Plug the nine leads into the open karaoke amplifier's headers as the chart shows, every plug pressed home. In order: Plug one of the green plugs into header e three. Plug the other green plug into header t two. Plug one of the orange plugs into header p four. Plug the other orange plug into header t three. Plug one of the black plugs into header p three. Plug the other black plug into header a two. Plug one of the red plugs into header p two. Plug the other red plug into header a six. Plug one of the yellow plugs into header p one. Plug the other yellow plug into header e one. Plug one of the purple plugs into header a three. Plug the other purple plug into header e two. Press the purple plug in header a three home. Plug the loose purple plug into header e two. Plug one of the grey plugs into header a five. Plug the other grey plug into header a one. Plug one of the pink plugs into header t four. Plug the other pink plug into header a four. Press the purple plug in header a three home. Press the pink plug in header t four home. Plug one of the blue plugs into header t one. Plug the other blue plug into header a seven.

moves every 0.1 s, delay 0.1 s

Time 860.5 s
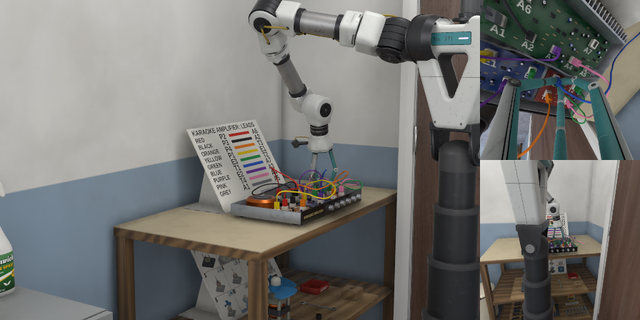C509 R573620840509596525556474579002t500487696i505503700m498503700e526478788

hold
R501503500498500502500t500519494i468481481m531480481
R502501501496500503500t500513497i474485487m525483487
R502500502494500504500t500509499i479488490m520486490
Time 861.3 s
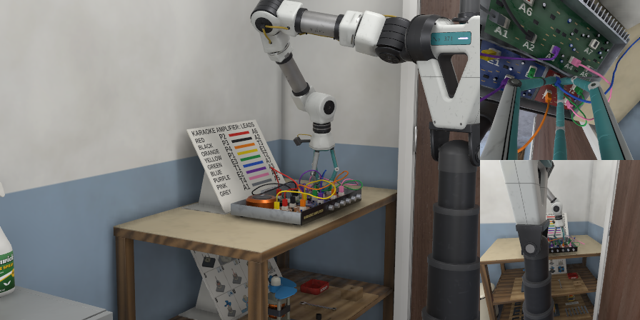C509 R573620841504598518557483580004t500485698i505502700m497503700e528478794

Rt500500501i503502498m496502498
Rt500498501i510507499m488506499
Ri510506500m488506500
Rm490505501
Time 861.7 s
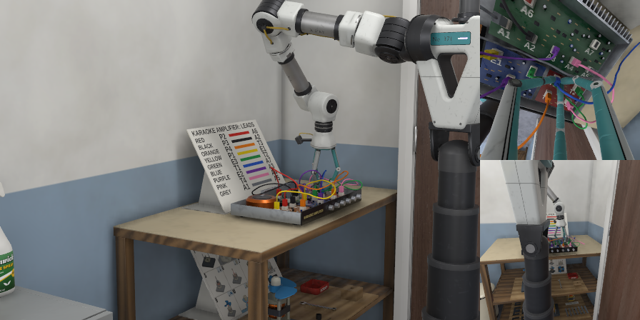C509 R573620841501599514558488581011t500483699i508505699m493505699e529478796

Rm496502500
hold
R502498500
R502495500
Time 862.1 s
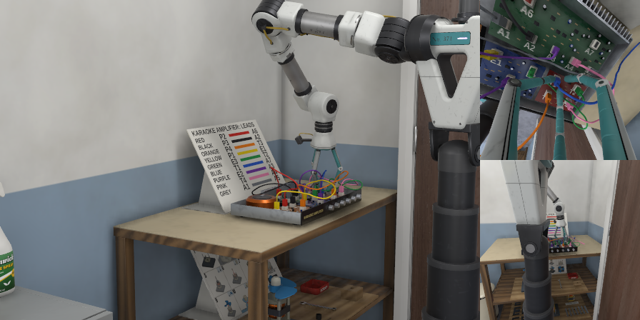C509 R573620841501599514558488581023t500482699i515509699m484509699e529478796

R502492499
R501487499
R501483498i501501500
R500477496
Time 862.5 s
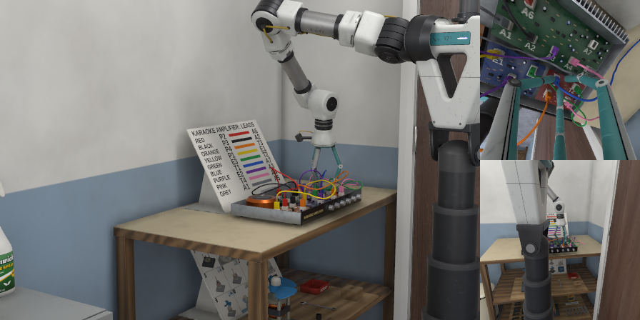C509 R573618841501599514558488581024t500481699i516509700m484509699e529477795

R499472494e498482483
R497467492
R496465491
R498473493
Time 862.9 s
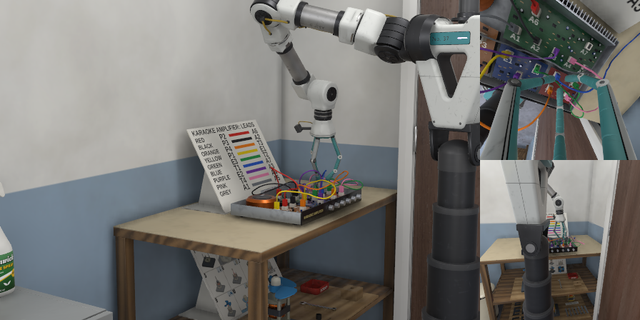C509 R572609839501599514558488581025t500481699i516510700m484509699e528471789

hold
hold
hold
hold
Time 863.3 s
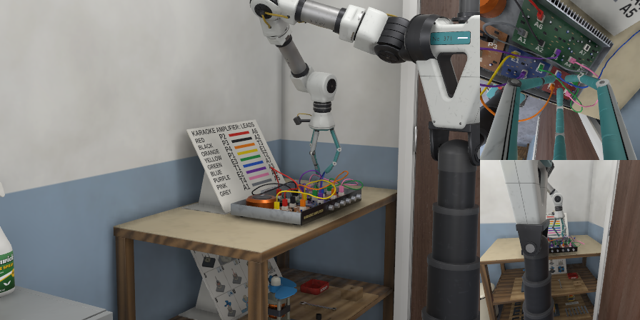C509 R571604838501599514558488581025t500481699i516510700m484509699e528467784

R499488502499501501500i499499500
R496478506499504501500
R492470519499512503500
R489469532499521505500
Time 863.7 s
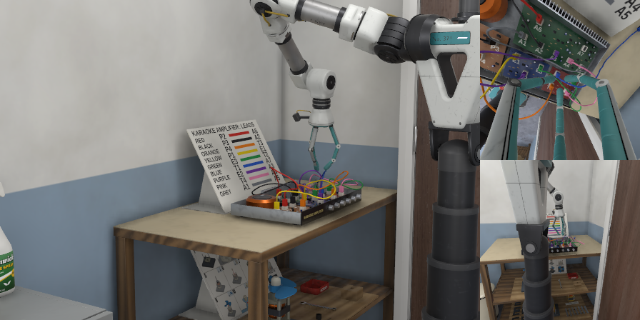C509 R570600839501599513560489580024t500481699i516509700m484509699e528465782

R488474547499531507500
R489480556498538508500
R491487562497542509500
R491492564497543509500
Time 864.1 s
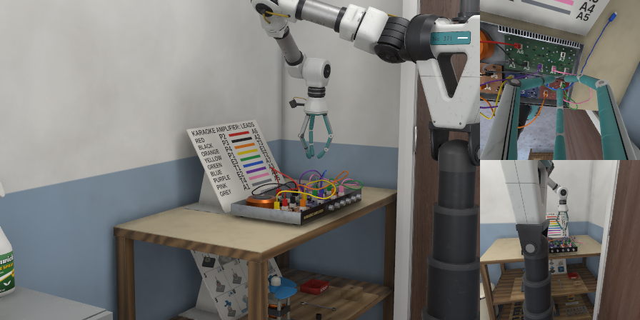C509 R566592854498599512583495555024t500481699i515509700m484509699e528465784

R491498565497544509500
R490503565497544509500
R489508564497544509500
R487512564496543508500
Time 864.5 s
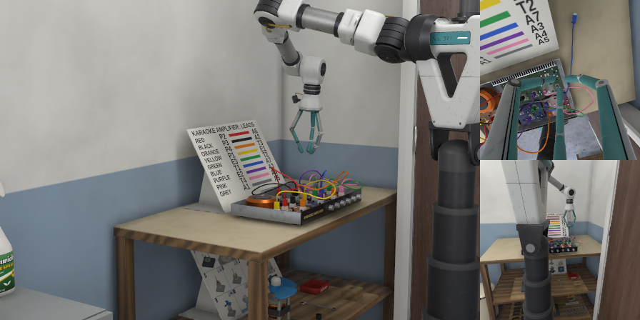C509 R562592875494599510599505509024t500481699i515509700m484509699e531473797

R484517562496541508500
R481522561496539507500
R477530556497535507500
R474535552497530506500
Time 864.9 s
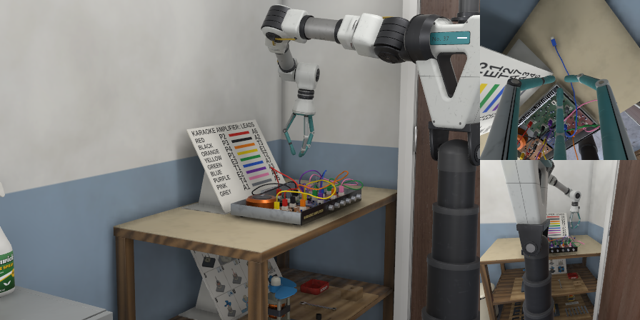C509 R557598895490599508593512464024t500481699i515509700m484509699e537483811

R475537542498523505500
R478535532499517503500
R485529519500511502500
R491523510
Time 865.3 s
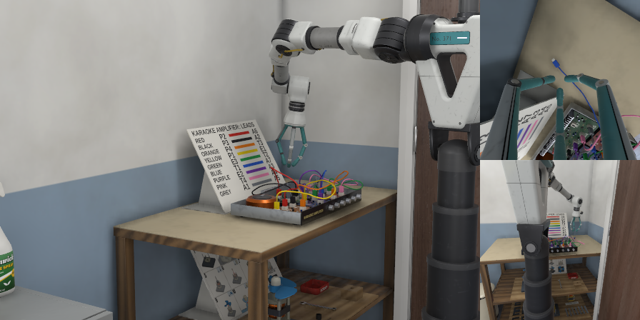C509 R549610910488599508580514441024t500481699i515509700m484509699e546493824

R496514503
hold
hold
hold
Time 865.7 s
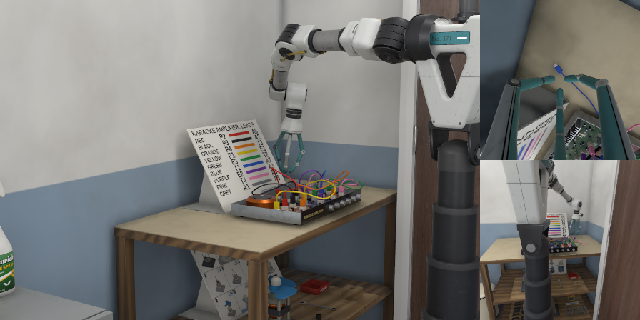C509 R547616912488599509577515439024t500481699i515509700m484509699e549497827

hold
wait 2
R500504501500507500500
R498509504500514500500
R497514506500519500500
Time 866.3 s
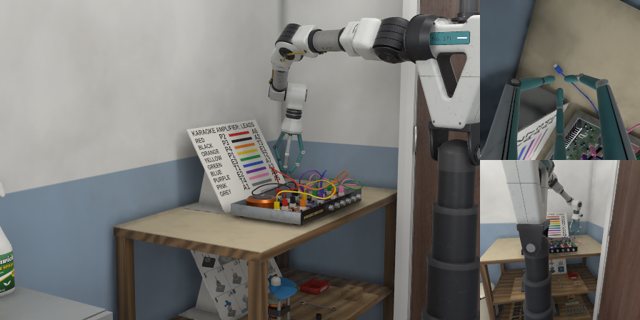C509 R547616912488599509575515436024t500481699i515509700m484509699e549497827

R496515507500520501500
R496515506500521501500
R496514506500520500500
R497510504501515500500
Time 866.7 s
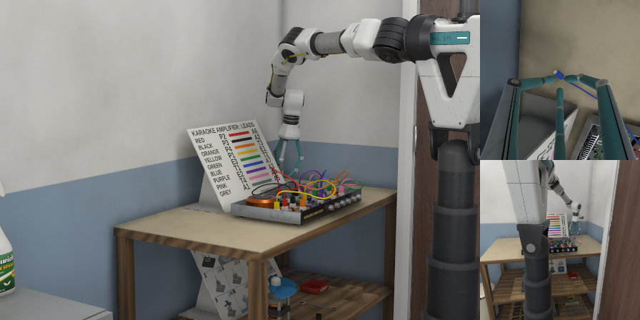C509 R545622915490599511559515421024t500481699i515509700m484509699e552500830

hold
hold
hold
hold
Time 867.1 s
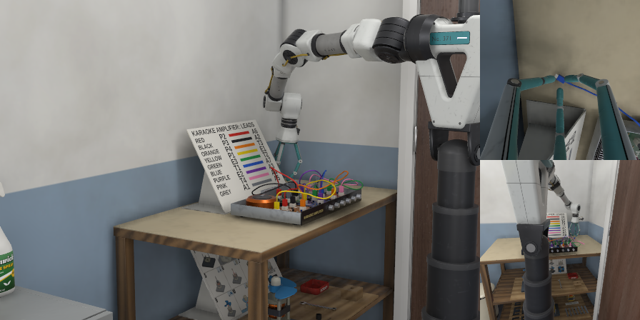C509 R545624916491599513551516415024t500481699i515509700m484509699e553501831

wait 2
R501504497
R501510497
R501514497
R502514498
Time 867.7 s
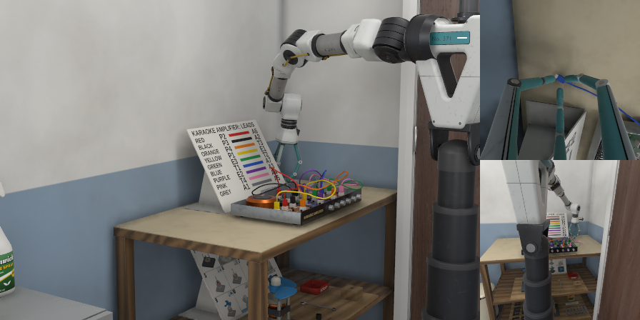C509 R544626916491599513551516415024t500481699i515509700m484509699e554502831

R502510498
R502506497
R502503497
Rt500501500
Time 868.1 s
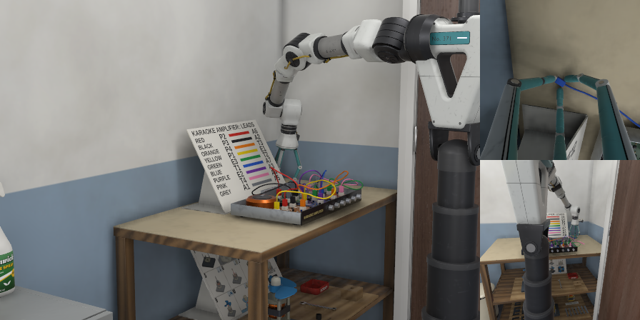C509 R544630916491599513551516415024t500481699i515509700m484509699e556504833

hold
Ri500501500
hold
Rt500505500i496498500m504498500
